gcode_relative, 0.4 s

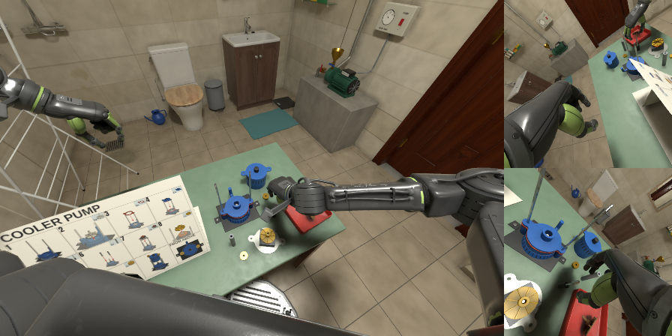R 411 -14 126, 9 -8 -99, 81 59 3, 46, tips 15 16 124, 24 77 126, 6 77 125, -10 40 66, -22 39 59. L 384 481 337, 0 0 -100, -72 70 -1, 17, tips 15 -24 124, 15 -70 125, 7 -43 74, -10 -41 67, -21 -39 60. Base. Head 11 50. Camera 98 18 663, 63 12 -77, 19 -98 0

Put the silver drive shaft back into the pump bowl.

T1 G91 G1 X-2.1 Y-1.2 Z-16.8 A-0.5 B0.0 C-0.5 S34.8
T1 M100 (thumb) 0.0 4.9 0.0
T1 M100 (index) 0.0 -6.8 0.0
T1 M100 (middle) 0.0 -5.1 0.0
T2 G91 G1 X0.0 Y0.0 Z0.0 A0.0 B0.0 C0.0 S17.2
